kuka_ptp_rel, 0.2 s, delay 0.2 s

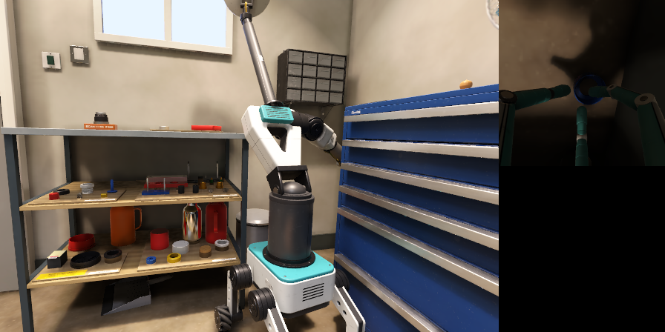R joints 47 63 -121 49 -124 -11 -6, 97 -671 72, -5 -15 -99, -56 -82 15, 28, tips 0 -25 200, 16 9 201, -16 9 201. Torso joints 10. Base. Camera -744 520 849, 90 -42 -13, -42 -91 3

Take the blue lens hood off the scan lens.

GRIP(15.4)
